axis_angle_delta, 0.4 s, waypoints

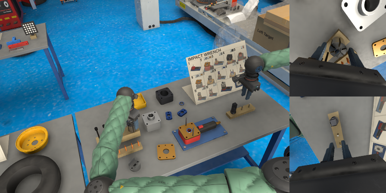R 564 -230 134, 0 0 -100, 98 -19 0, 24. L 798 378 90, 0 0 -100, -94 -33 0, 68. Camera 3 675 1035, 66 -33 -67, -52 -85 -9

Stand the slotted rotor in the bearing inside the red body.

right position: 0.0 0.0 0.0
left position: 0.0 0.0 -0.4; rotation: 0.52 -0.85 -0.05 0.3
